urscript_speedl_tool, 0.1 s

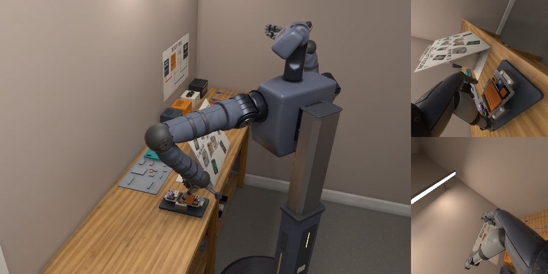R 330 503 1954, -99 -11 10, 11 -5 99, 96, tips 15 -12 123, 21 106 124, 4 106 125, -13 107 122, -28 104 102. L -47 1059 1356, -53 83 18, -29 1 -96, 71, tips 15 13 123, 15 -104 124, 7 -44 75, -10 -40 66, -21 -39 60. Base. Camera 1135, 2 50 87, 100 -4 0

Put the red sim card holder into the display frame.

speedl(in_tool([0.000, 0.000, 0.000, 0.00, 0.00, 0.00]), a=5) # right
rq_move(0) # right
set_thumb([0.000, 0.000, 0.000]) # right
set_index([0.000, 0.000, 0.000]) # right
set_middle([0.000, 0.000, 0.000]) # right
set_ring([0.000, 0.000, 0.000]) # right
set_little([0.000, 0.000, 0.000]) # right
speedl(in_tool([-0.072, -0.002, 0.026, 0.00, 0.08, -0.32]), a=5) # left
rq_move(71) # left
set_thumb([-0.007, -0.050, 0.007]) # left
set_index([0.004, 0.031, 0.003]) # left
set_middle([0.000, 0.000, 0.000]) # left
set_ring([0.000, 0.000, 0.000]) # left
set_little([0.000, 0.000, 0.000]) # left
set_base([0.000, 0.000, 0.00])
